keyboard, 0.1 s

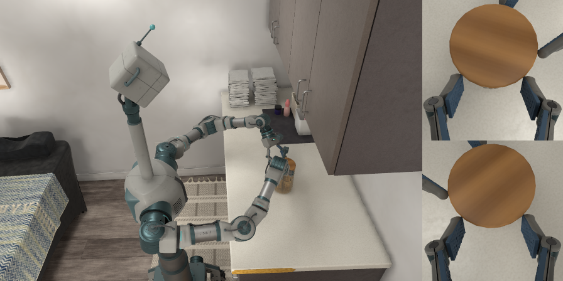R 277 1131 1093, 24 79 56, 92 0 -38, 70. L 270 1132 1185, 33 78 -52, -85 1 -53, 71. Base. Camera 1299, -4 64 77, 100 7 0

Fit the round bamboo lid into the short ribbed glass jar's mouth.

R> r2 s5 z11 L> a1 r2 w5 z11
